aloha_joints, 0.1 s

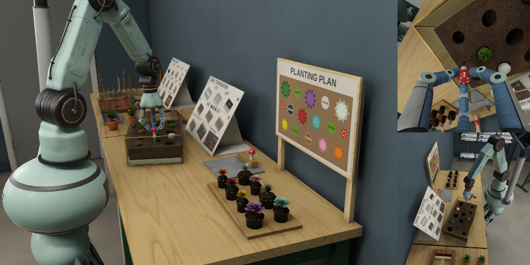R joints -36 18 123 -9 38 26, 318 216 147, -1 -7 -100, 95 31 -3, 23, tips 0 -19 146, 17 10 146, -17 10 146. Torso joints 317. Base. Camera 60 -1293 626, 27 91 -32, 95 -30 -4
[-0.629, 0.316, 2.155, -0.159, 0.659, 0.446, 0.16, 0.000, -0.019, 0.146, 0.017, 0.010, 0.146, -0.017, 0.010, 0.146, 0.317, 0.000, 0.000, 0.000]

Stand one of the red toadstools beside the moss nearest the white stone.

[-0.628, 0.316, 2.168, -0.164, 0.634, 0.451, 0.06, 0.000, -0.011, 0.142, 0.007, 0.004, 0.141, -0.007, 0.004, 0.141, 0.317, 0.000, 0.000, 0.000]
